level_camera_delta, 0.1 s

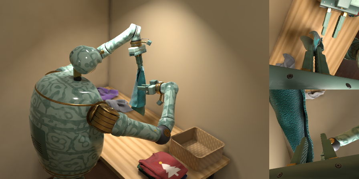R 81 696 1538, -75 26 60, -63 0 -78, 30. L 68 591 1610, 24 96 -17, -62 1 -79, 6. Base. Camera 1041, 2 42 91, 100 -6 0

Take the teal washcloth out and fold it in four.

R498500503 L500500500500500500501 B500500500
